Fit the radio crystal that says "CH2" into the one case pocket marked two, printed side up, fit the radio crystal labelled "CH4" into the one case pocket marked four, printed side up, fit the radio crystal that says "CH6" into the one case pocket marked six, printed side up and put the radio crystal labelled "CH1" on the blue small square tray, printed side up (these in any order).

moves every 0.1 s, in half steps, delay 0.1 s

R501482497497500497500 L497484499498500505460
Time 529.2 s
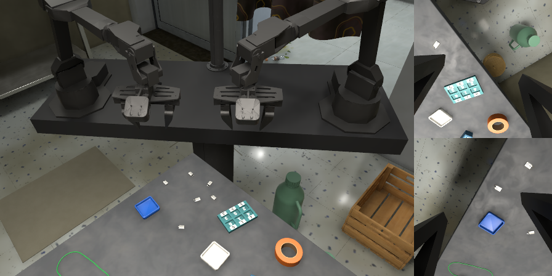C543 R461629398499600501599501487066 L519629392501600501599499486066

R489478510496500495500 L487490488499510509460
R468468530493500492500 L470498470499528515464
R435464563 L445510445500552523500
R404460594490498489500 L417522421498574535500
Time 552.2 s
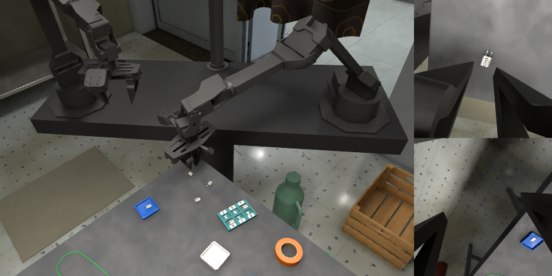C543 R436628423503600499599497487066 L481665396494600506424499435019

L487512500
L491504499
L491494499
hold
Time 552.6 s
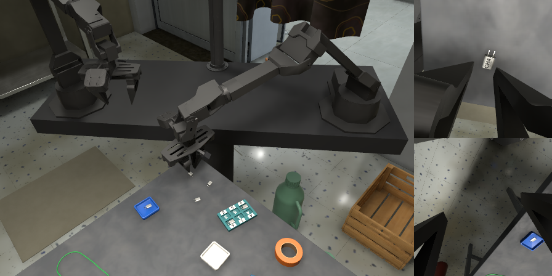C543 R436628423503600499599497487066 L481668396495600507423500437019

hold
L492500496498500505500
L494510494497498503500
L494516494497500503500
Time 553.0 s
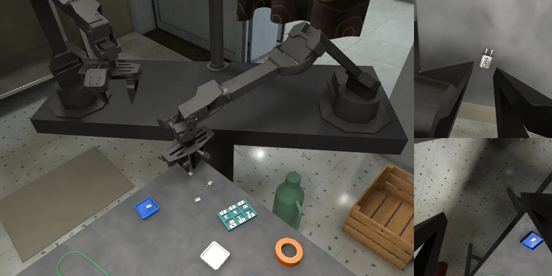C543 R436628423503600499599497487066 L480669396493600506423499437019

L496516495
hold
hold
L497494499
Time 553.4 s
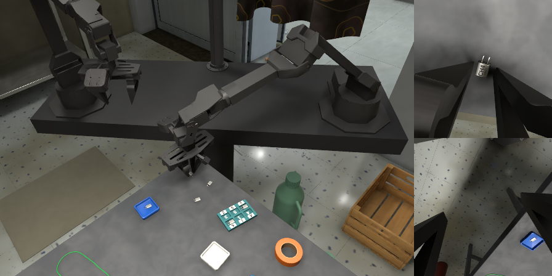C543 R436628423503600499599497487066 L480672395494600506423498437019

hold
hold
L498494501
L497496503501498502500
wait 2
L498490501499500503496
L498486501499502503493
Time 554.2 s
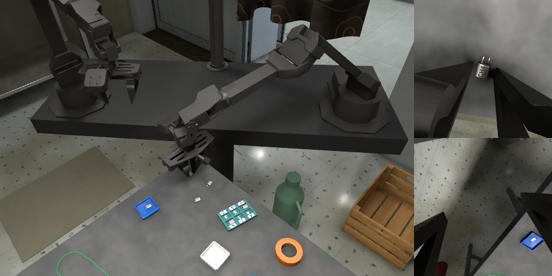C543 R436628423503600499599497487066 L480672395493600506423498436019

L498484501
L495484498498502505495
hold
L495484498498502505497
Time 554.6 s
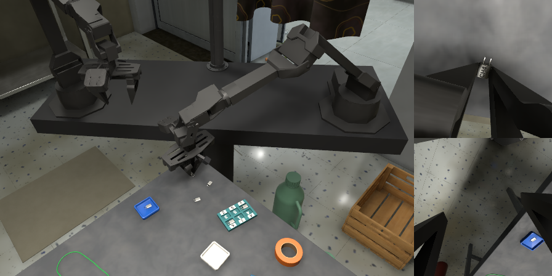C543 R436628423503600499599497487066 L481672396494600506423499436010

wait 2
L490458495498500505500
L490432491496496508500
L510414473496476506500
L531400449496450506500
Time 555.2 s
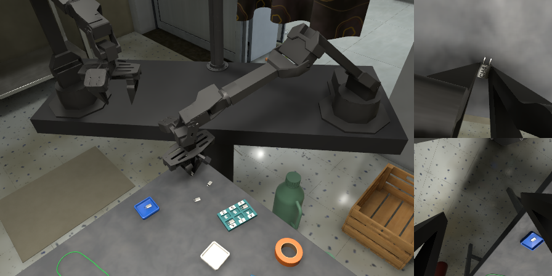C543 R436628423503600499599497487066 L481672396495600506423500436010

L559400420495424504500
L582416397496406501500
L596434387496398499500
L598444389494396500500
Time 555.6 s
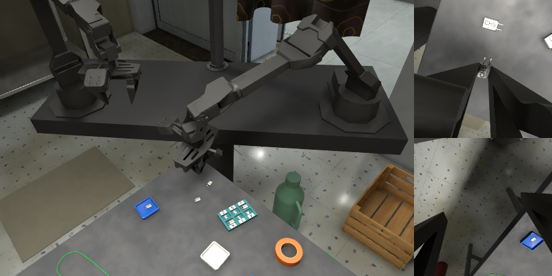C543 R436628423503600499599497487066 L491663385495600503457501410010

L596452394492396501500
L592462400492398501500
L585484410493410498500
L575506425495424498500
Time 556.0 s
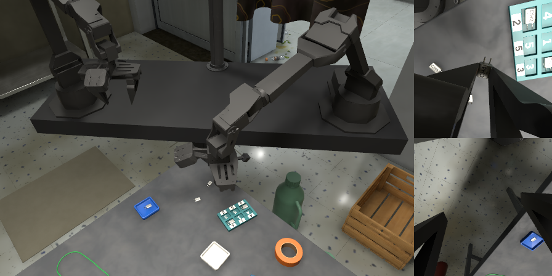C543 R436628423503600499599497487066 L507661369499600499517500401010

L555512445496446499500
L534512465496466501500
L514514480498484501500
L505514490
